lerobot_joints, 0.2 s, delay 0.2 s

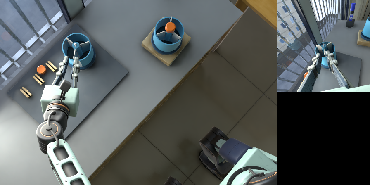R joints -62 73 -59 87 -2 34 -88, 667 56 926, 49 -67 -56, -81 -59 0, 18. Torso joints 377. Base. Camera 339 153 2144, 9 -14 -99, -75 -66 2
{"j1.pos": -62.0, "j2.pos": 73.2, "j3.pos": -59.1, "j4.pos": 87.2, "j5.pos": -1.7, "j6.pos": 33.6, "j7.pos": -88.4, "grip.pos": 13, "t1.pos": 377.1, "forward.pos": 0.0, "left.pos": 0.0, "turn_left.pos": 0.0}

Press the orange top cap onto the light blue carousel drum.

{"j1.pos": -67.3, "j2.pos": 67.4, "j3.pos": -57.7, "j4.pos": 93.3, "j5.pos": -5.7, "j6.pos": 25.0, "j7.pos": -92.7, "grip.pos": 31, "t1.pos": 377.0, "forward.pos": 0.0, "left.pos": 0.0, "turn_left.pos": 0.0}
